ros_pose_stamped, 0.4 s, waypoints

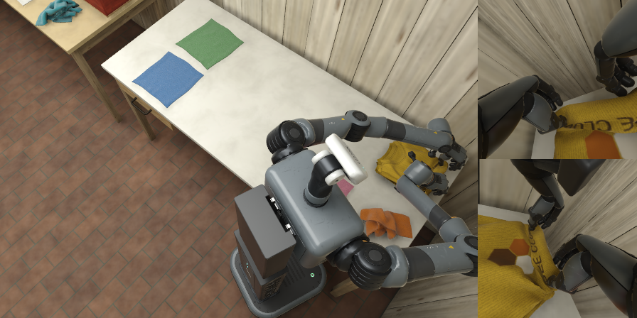R 613 -71 881, 7 -1 -100, 88 -48 7, 24, tips 17 25 124, 25 67 124, 6 66 124, -14 65 121. L 742 -31 877, 5 -5 -100, -64 77 -7, 21, tips 17 -27 124, 25 -65 125, 6 -65 124, -14 -64 121. Base. Camera -250 -219 2230, 16 41 -90, 89 -45 -4
right_pose: {position: {x: 0.6128, y: -0.0709, z: 0.8808}, orientation: {x: 0.859, y: 0.511, z: 0.028, w: 0.025}}
right_gripper: {position: 0.0244}
right_thumb: {thumb_x: 0.0172, thumb_y: 0.0251, thumb_z: 0.1239}
right_index: {index_x: 0.0253, index_y: 0.0666, index_z: 0.1244}
right_middle: {middle_x: 0.0056, middle_y: 0.0656, middle_z: 0.1243}
right_ring: {ring_x: -0.0142, ring_y: 0.0655, ring_z: 0.1207}
left_pose: {position: {x: 0.7423, y: -0.0312, z: 0.8772}, orientation: {x: -0.341, y: 0.939, z: -0.033, w: 0.015}}
left_gripper: {position: 0.0211}
left_thumb: {thumb_x: 0.0170, thumb_y: -0.0271, thumb_z: 0.1239}
left_index: {index_x: 0.0251, index_y: -0.0649, index_z: 0.1248}
left_middle: {middle_x: 0.0056, middle_y: -0.0646, middle_z: 0.1245}
left_ring: {ring_x: -0.0141, ring_y: -0.0642, ring_z: 0.1211}
base: {forward: 0.0000, left: 0.0000, turn_left: 0.000}

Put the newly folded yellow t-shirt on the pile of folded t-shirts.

right_pose: {position: {x: 0.6138, y: -0.0757, z: 0.9115}, orientation: {x: 0.859, y: 0.511, z: 0.028, w: 0.025}}
right_gripper: {position: 0.0480}
right_thumb: {thumb_x: 0.0173, thumb_y: 0.0146, thumb_z: 0.1233}
right_index: {index_x: 0.0263, index_y: 0.0786, index_z: 0.1244}
right_middle: {middle_x: 0.0056, middle_y: 0.0786, middle_z: 0.1243}
right_ring: {ring_x: -0.0152, ring_y: 0.0775, ring_z: 0.1207}
left_pose: {position: {x: 0.7442, y: -0.0372, z: 0.9086}, orientation: {x: -0.341, y: 0.939, z: -0.034, w: 0.016}}
left_gripper: {position: 0.0476}
left_thumb: {thumb_x: 0.0171, thumb_y: -0.0149, thumb_z: 0.1235}
left_index: {index_x: 0.0261, index_y: -0.0779, index_z: 0.1248}
left_middle: {middle_x: 0.0056, middle_y: -0.0786, middle_z: 0.1245}
left_ring: {ring_x: -0.0154, ring_y: -0.0788, ring_z: 0.1208}
